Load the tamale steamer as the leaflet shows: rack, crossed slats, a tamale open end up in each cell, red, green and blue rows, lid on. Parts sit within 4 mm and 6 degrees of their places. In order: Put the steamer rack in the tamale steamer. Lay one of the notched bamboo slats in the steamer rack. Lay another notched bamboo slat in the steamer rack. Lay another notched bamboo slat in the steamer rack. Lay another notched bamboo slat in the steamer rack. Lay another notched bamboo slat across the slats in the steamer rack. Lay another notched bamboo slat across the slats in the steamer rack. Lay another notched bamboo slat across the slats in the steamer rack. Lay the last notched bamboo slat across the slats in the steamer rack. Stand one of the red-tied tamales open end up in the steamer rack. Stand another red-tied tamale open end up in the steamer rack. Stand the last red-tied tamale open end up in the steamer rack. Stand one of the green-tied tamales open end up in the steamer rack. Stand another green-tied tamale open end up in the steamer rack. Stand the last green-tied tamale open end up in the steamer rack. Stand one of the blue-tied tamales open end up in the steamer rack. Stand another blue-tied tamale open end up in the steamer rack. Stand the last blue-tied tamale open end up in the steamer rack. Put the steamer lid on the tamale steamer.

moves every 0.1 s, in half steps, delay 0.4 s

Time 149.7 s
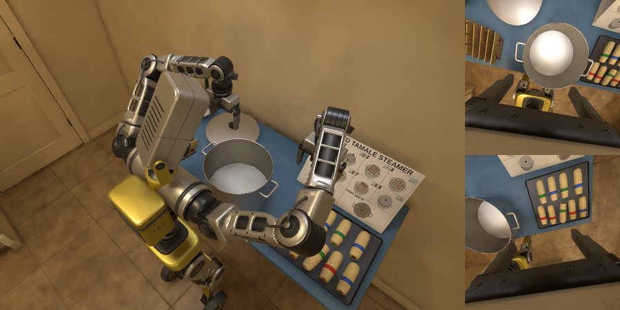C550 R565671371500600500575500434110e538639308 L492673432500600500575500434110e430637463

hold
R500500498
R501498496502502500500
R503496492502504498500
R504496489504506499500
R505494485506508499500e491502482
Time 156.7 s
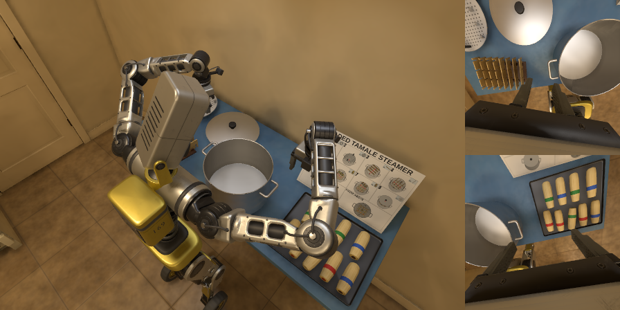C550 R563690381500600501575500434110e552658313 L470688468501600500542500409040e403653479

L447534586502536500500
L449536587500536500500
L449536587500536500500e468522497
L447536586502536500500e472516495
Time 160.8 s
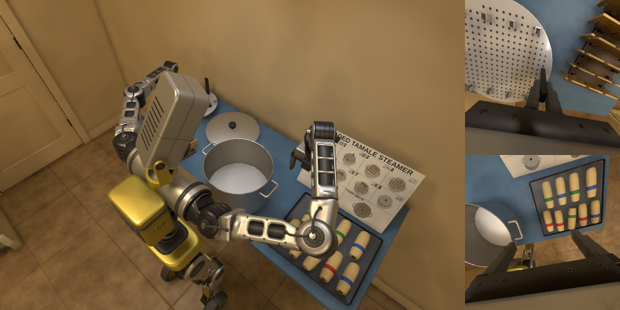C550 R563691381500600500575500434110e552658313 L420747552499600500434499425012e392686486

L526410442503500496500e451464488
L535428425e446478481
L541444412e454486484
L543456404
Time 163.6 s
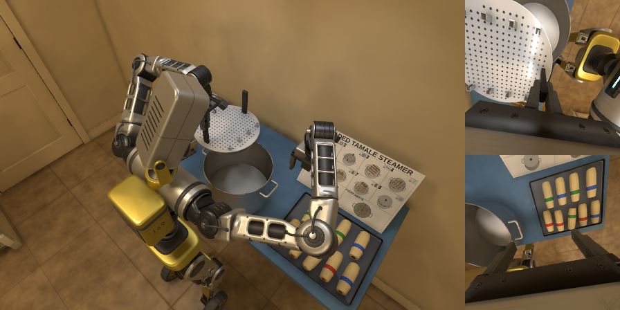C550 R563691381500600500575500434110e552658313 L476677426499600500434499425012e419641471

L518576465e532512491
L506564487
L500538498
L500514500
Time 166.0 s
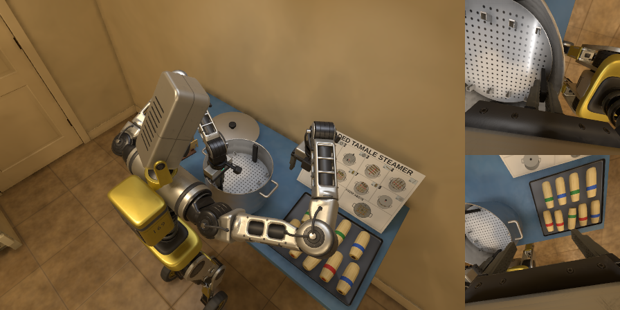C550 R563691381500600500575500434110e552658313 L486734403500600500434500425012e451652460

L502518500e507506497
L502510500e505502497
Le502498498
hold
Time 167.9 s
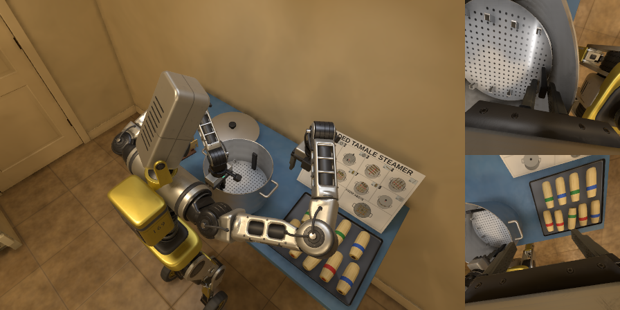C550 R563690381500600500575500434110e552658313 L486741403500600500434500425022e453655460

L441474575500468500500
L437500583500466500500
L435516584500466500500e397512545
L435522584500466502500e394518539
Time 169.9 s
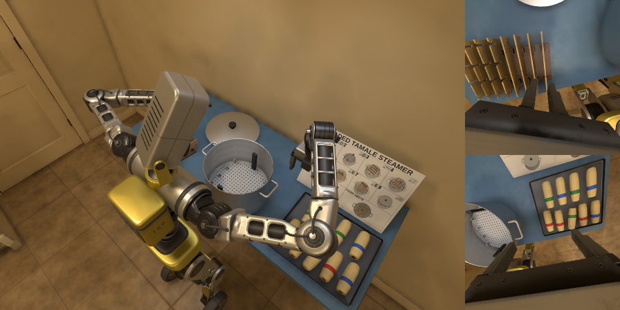C550 R563690381500600500575501434110e552658313 L428736478501600500537499407022e357680469

L465564549502488502500
L482562525
L494542509502498500500
L500520502
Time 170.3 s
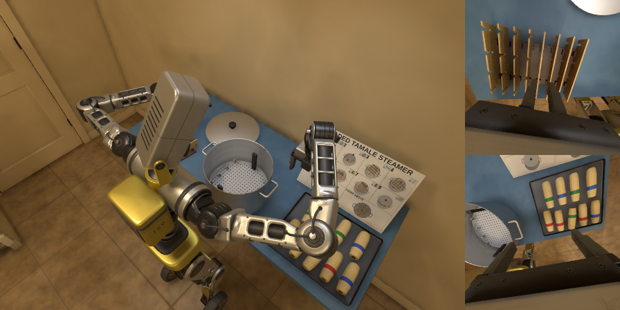C550 R563690381500600500575500434110e552658313 L415741496501600500558499419022e350686463

L500506502500500500500
L500502500
hold
hold
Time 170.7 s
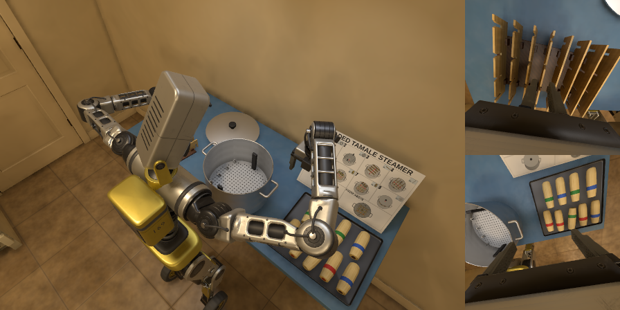C550 R563690381500600500575500434110e552658313 L410754503500600500563500422022e350686464

L500512500
L500528502
L500534502
L500530500
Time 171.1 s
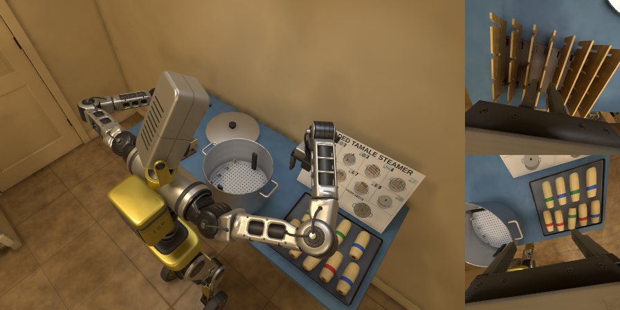C550 R563690381500600500575500434110e552658313 L410754503500600500563500422022e351686464

L500522498
L500516500
L500510500
L500504500
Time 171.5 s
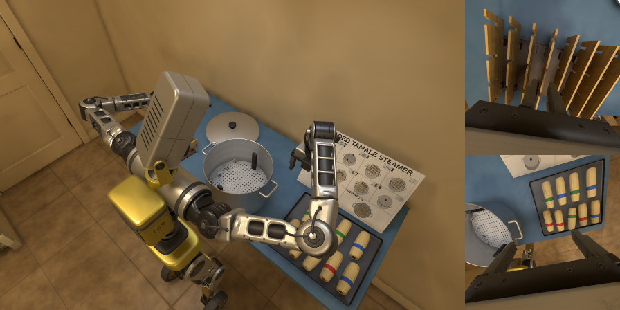C550 R563690381500600500575500434110e552658313 L410759503500600500563500422022e351686465

hold
L500500500500500500478
hold
hold
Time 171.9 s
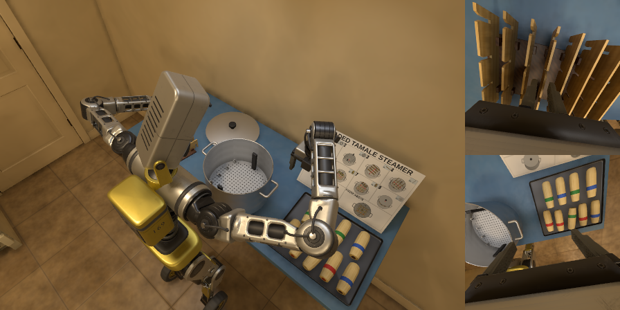C550 R563690381500600500575500434110e552658313 L410763503500600500563500422022e352685466

hold
L500498500
L500482500
L500458500
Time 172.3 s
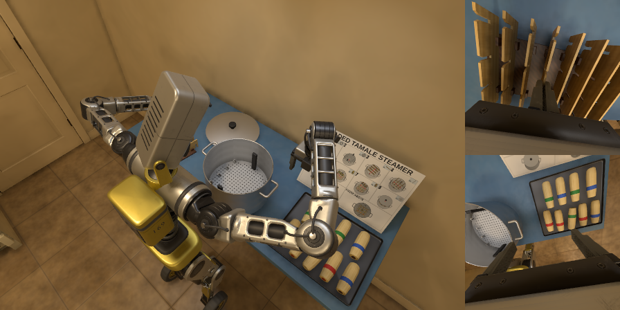C550 R563690381500600500575500434110e552658313 L410763503500600500563500422003e352685466

L502428498500502500500
L505406497500506500500
L511396494500512500500
L520396487500520500500
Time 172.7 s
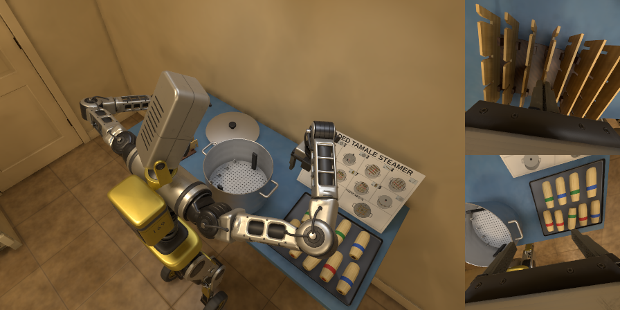C550 R563690381500600500575500434110e552658313 L410758503500600500563500422003e351686465

L532400479500526502500
L543408471500530502500
L555418465498532500500
L566428458498532500500
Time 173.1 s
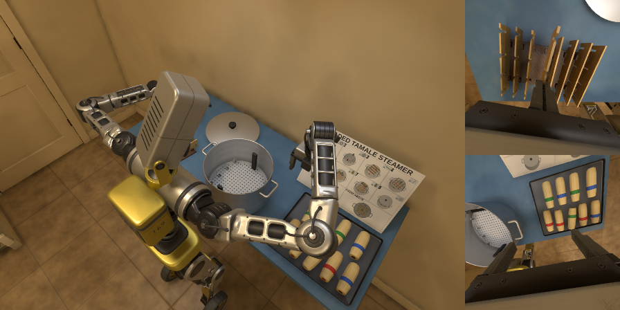C550 R563690381500600500575500434110e552658313 L411740502501600500558500418003e350686463

L573440452500532500500
L580452447500530500500
L585462443498530500500e563450533
L587470444498532500500
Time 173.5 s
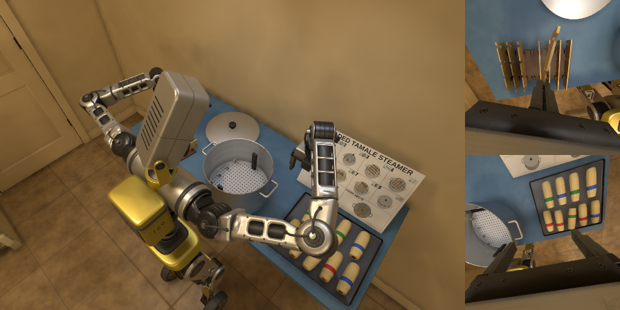C550 R563690381500600500575500434110e552658313 L421721495500600500538500407003e355681468

L589474444500532500500
L589476442500532500500
L589476442500530498500e584456516
L587476442498530498500e588456509
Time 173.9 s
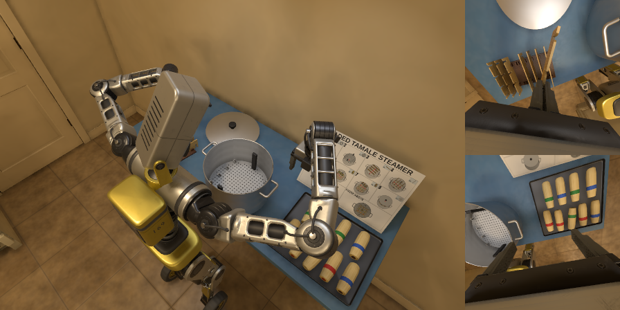C550 R563690381500600500575500434110e552657313 L439710484500600500515500401003e367671475

L587476442498532498500e593460504
L589474442500532500500e596464498
L589474442500530500500e599468490
L589476442500530498500e596474484
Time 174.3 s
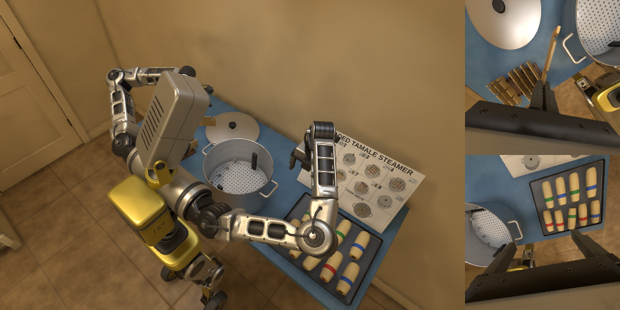C550 R563691381500600500575500434110e552657313 L458705471499600500492500400003e385661480

L589480442500532498500e595480480
L587486442500532500500e598486474
L589498442498532500500e596494470
L589512442498530498500e593502465
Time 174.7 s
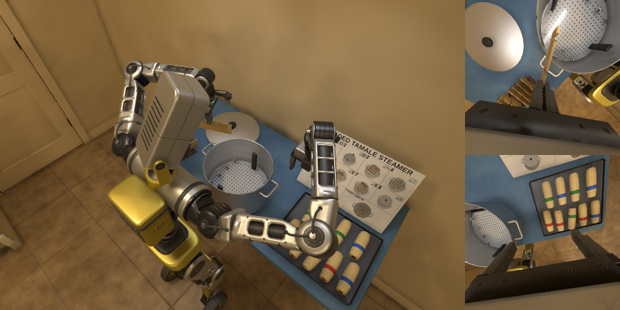C550 R563691381500600500575500434110e552658313 L477700458499600500469500405003e406653480

L582534447500528498500e585514468
L573556453500524498500e578526471
L557578465500516498500e560534480
L543592475500508498500
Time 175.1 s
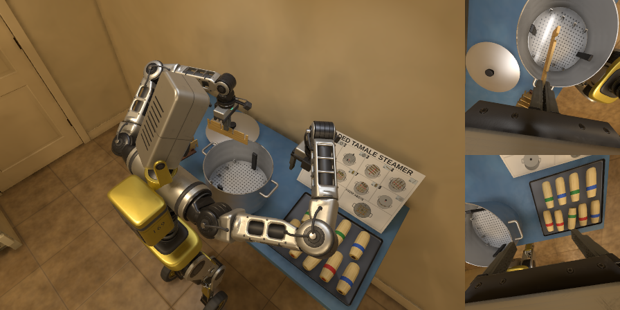C550 R563691381500600500575500434110e552658313 L499698444499600500445499417003e433650472

L527602484
L514606490
L505598497e515544505
L500584500e511538504
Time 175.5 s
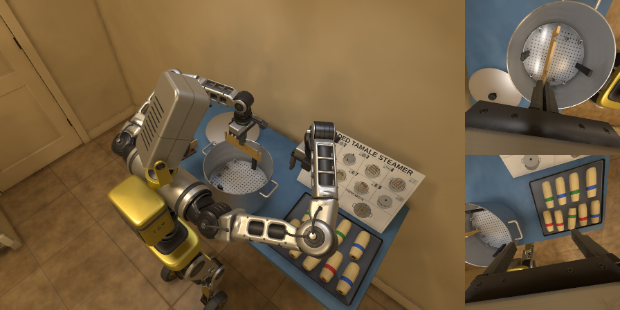C550 R563691381500600500575500434110e552658313 L511711436500600500434500424003e444655467

L500556500e506524503
L500530500
L500512502
L500508502
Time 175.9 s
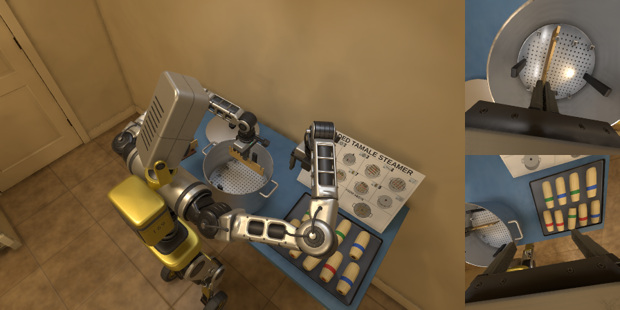C550 R563690381500600500575500434110e552658313 L514735434500600500434500425003e451667467

L500506500
L500502500
hold
hold
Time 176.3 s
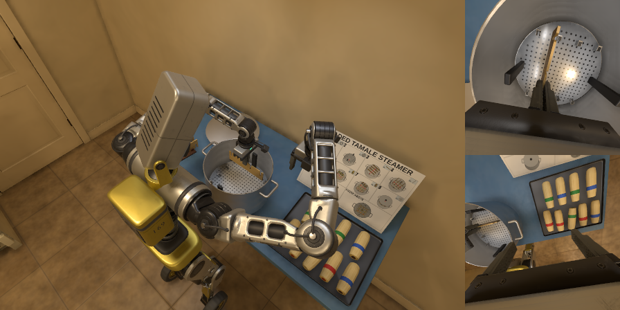C550 R563690381500600500575500434110e552658313 L514739434500600500434500425003e451669468

L508508512
L517516521
L522520524
L523520522
L515524517
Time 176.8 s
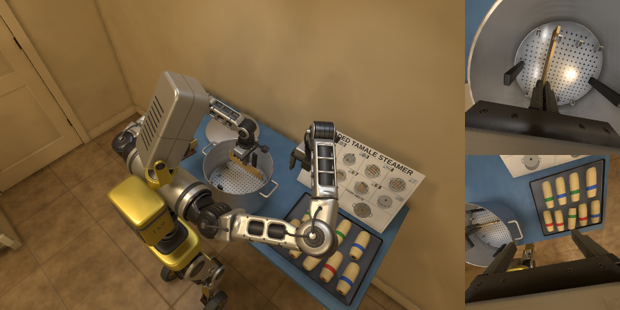C550 R563690381500600500575500434110e552658313 L514739434500600500434500425003e451669468

L510528512
L503526505
L502518500
L500514500
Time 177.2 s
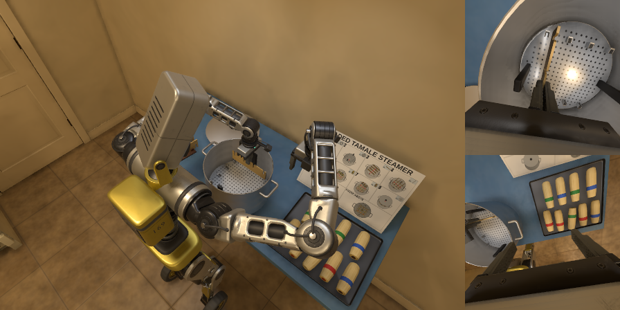C550 R563690381500600500575500434110e552658313 L518743439500600500434500425003e453673467

L500514500
L500518500
L500520500
L500522500
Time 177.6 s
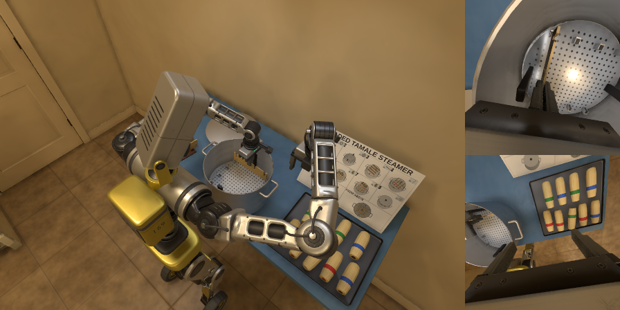C550 R563690381500600500575500434110e552658313 L519749440500600500434500425003e454677467

L500520500e505504497
L500512500
hold
hold
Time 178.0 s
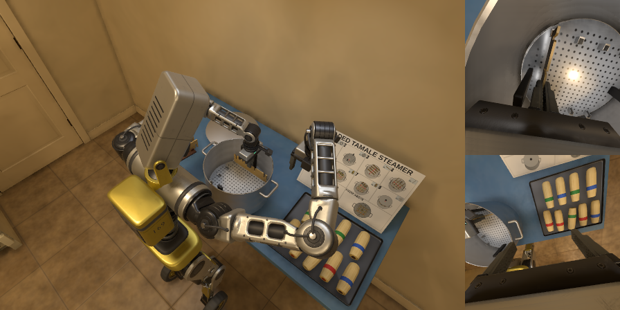C550 R563690381500600500575500434110e552658313 L519753440500600500434500425003e455679467

hold
L500502500500500500511
hold
hold
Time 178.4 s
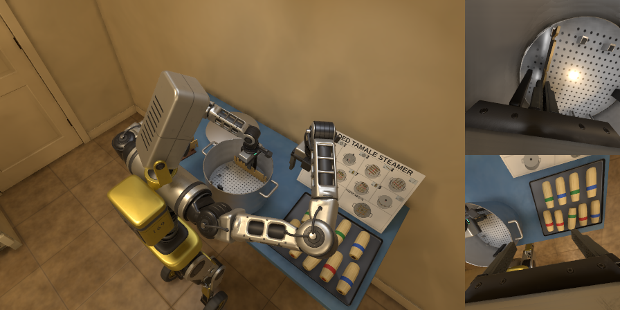C550 R563690381500600500575500434110e552657313 L519755440500600500434500425003e455679466

hold
L500486500
L500466500
L498440502500498500500
L493416503500496502500
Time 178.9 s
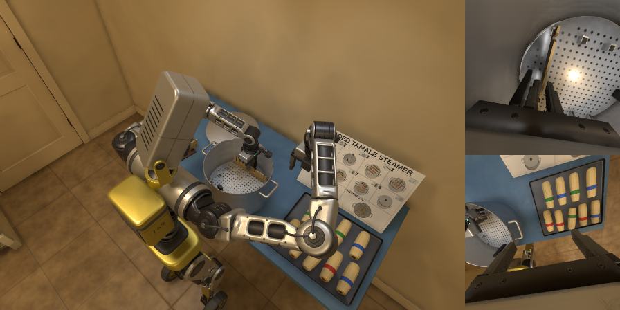C550 R563691381500600500575500434110e552657313 L519755440500600500434500425014e455679466

L484402511500490500500e474444510
L471402517500482500500e461440516
L453414527500476500506e447448524
L437430538500472502500e432456531
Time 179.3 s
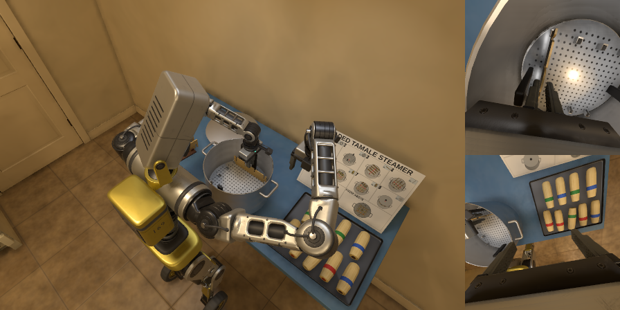C550 R563691381500600500575500434110e552657313 L519748440500600500435500424014e454676467

L423452548500468502500e419470537
L414476552500468500500e408482539
L409496556500470500500e402494538
L407510555500470502500e403502532
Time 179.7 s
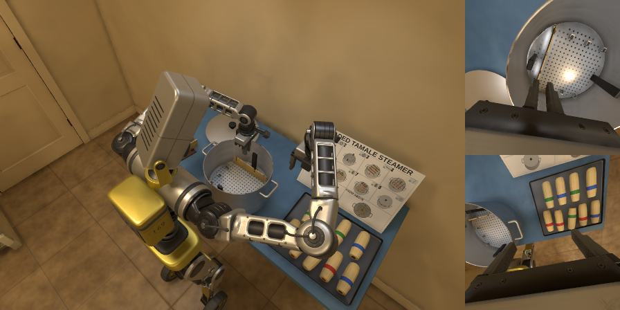C550 R563691381500600500575500434110e552658313 L513728444501600500444501417020e446664470

L407520555498468502500e404510526
L410522554500468502500e403514520
L410522554500470502500e402520514
L410522554500470502500e402520506
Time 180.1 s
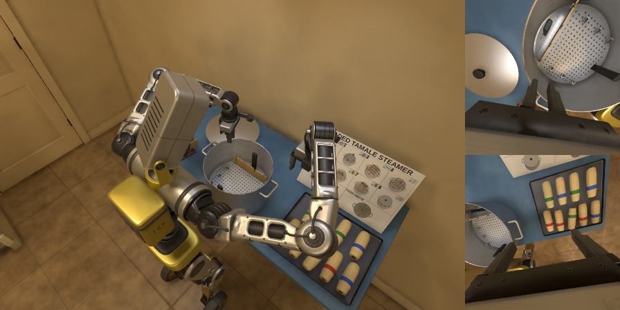C550 R563690381500600501575500434110e552658313 L492721457501600501467501405020e421660480

L409522556500470500500e399524499
L409522556500468500500e402526492
L410522554500468502500
L412520554500470502500
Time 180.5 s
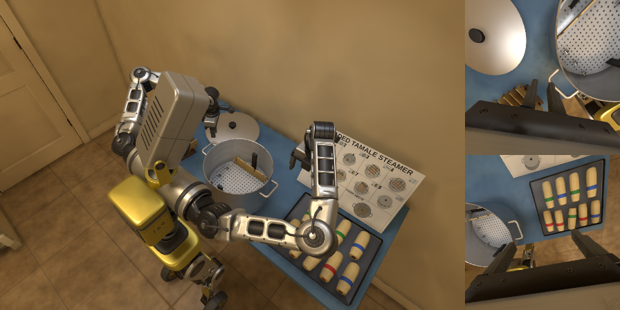C550 R563691381500600500575500434110e552658313 L473726468500600500490500400020e400664483

L412520554502470500500
L410522554502470500500
L410522554500470502500
L409522556500468502500
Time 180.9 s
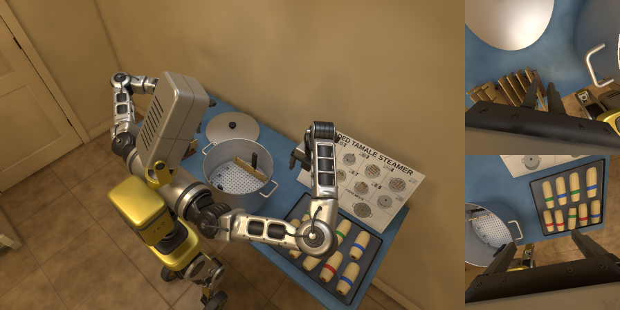C550 R563691381500600500575500434110e552658313 L453731480500600499514499401020e379670481

L409522556500468500500
L410522554502470500500
L410522554502472502500
L412522554500474502500
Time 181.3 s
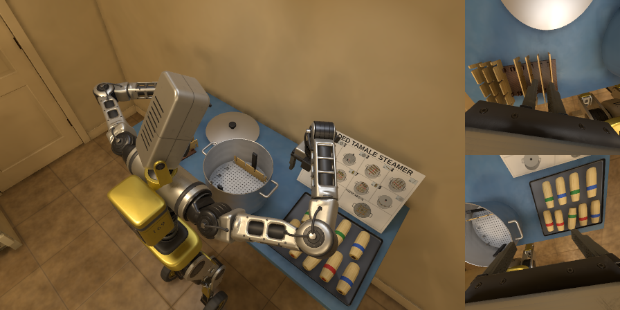C550 R563690381500600500575500434110e552658313 L436735491500600500533500406020e366677475

L423536548500480500500
L446560533500488500500
L471564517502494502500
L489546506
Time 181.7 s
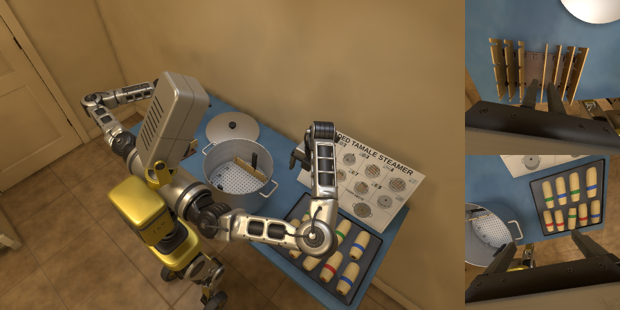C550 R563690381500600500575500434110e552658313 L417740502500600500554500416020e354683467

L498526502
hold
hold
hold
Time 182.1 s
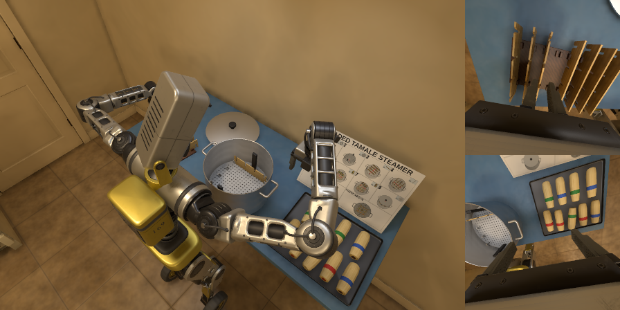C550 R563690381500600500575500434110e552658313 L404752510500600500563500422020e350686463

hold
L502516500
L502532500
L500536500
L500528498
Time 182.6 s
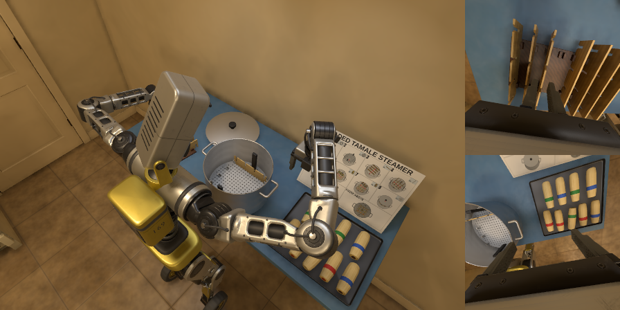C550 R563690381500600500575500434110e552658313 L404754510499600500563501422020e350686464

L502522498
L500516500
L500508500
hold
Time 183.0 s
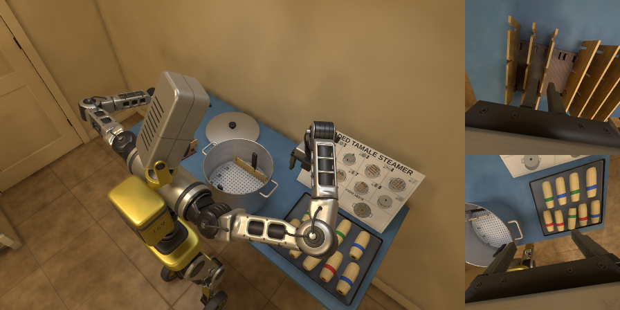C550 R563690381500600500575500434110e552658313 L404759510499600500563501422020e351686465

L500500500
L500500500500500500480
hold
hold
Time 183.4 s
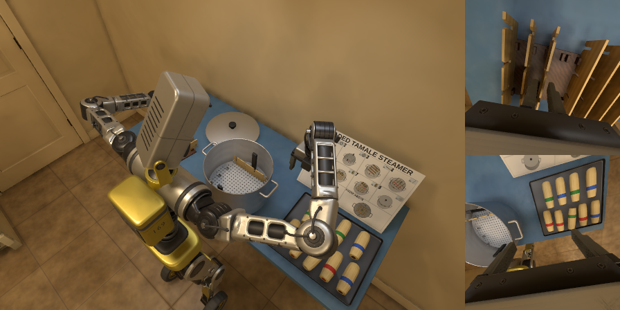C550 R563690381500600500575500434110e552658313 L404763510500600500563501422020e352686465

hold
L500496500
L500478500
L500452500
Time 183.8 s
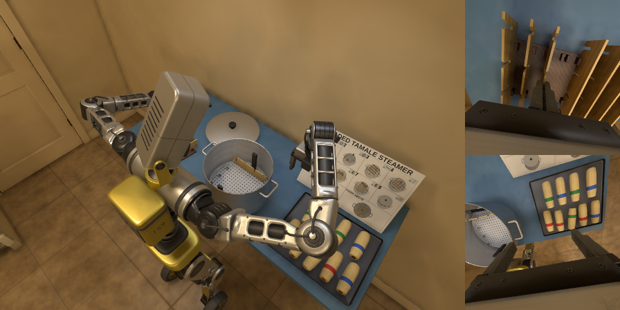C550 R563690381500600500575500434110e552658313 L404763510500600500563501422003e352686465

L504424499500502498500
L509404493498506500500
L521400483498514500500
L537406472500520500500
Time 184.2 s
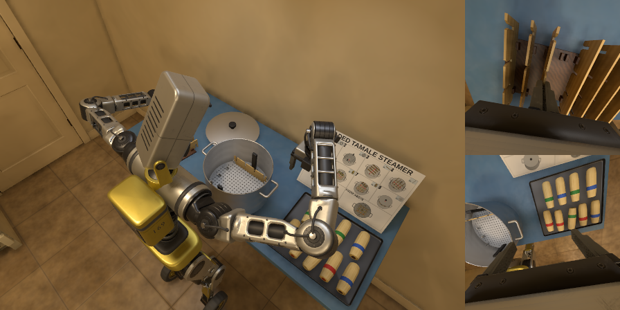C550 R563690381500600500575500434110e552658313 L404759510500600500563501422003e352686465

L553420460500526502500
L567436451500530502500
L576452444500532500500
L581460441498532500500e539468531
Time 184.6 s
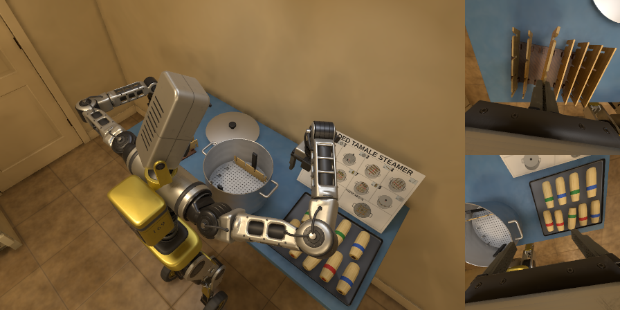C550 R563690381500600500575500434110e552658313 L407739507501600500557500418003e350685463

L581464439498532500500e547460534
L583466439500532500500e553462535
L582468437500532500500e563462535
L582466437498530500500e568456532
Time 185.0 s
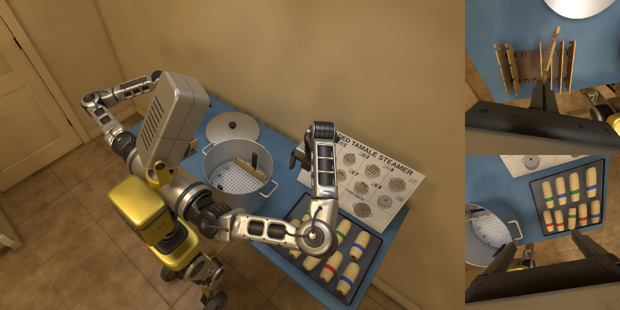C550 R563690381500600500575500434110e552657313 L424725495500600500534500406003e357680470

L581464439498530498500e573454526
L583466439498532498500
L583466439500532500500
L583466439500532500500
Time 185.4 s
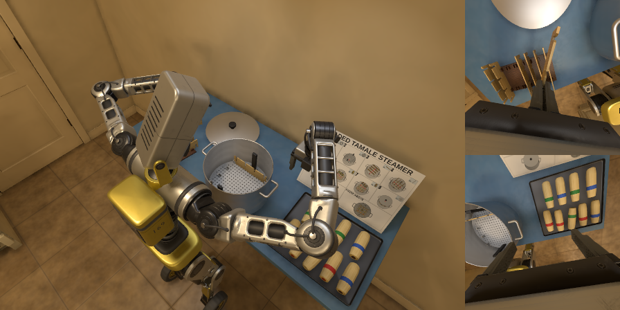C550 R563690381500600500575500434110e552657313 L440719483499600501514501401003e367673476

L582466437498532498500e591456503
L581466439498530498500
L581466439500530500500
L581466439500532500500
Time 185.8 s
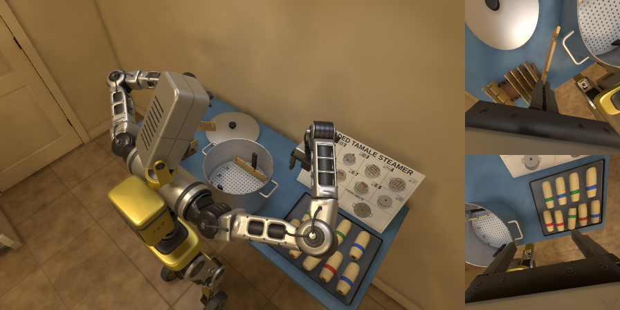C550 R563690381500600500575500434110e552658313 L460710468499600501487500401003e390662482

L584470437500532498500
L584474437500530498500e594476471
L584486437500530500500e595482465
L584502437498532500500e593494463
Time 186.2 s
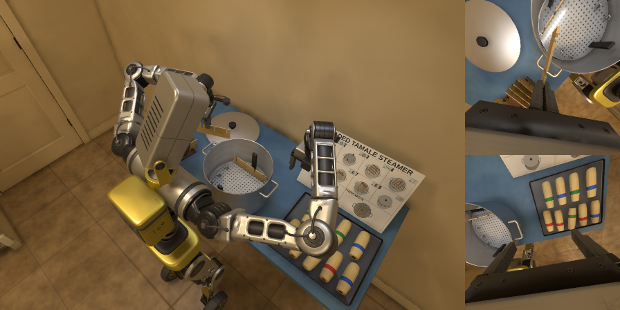C550 R563690381500600500575500434110e552658313 L475704456499600500467500405003e405655481

L579528440498528498500e587510466
L572552447500522498500e578522469
L556576459500514498500e563532478
L539592472500508498500
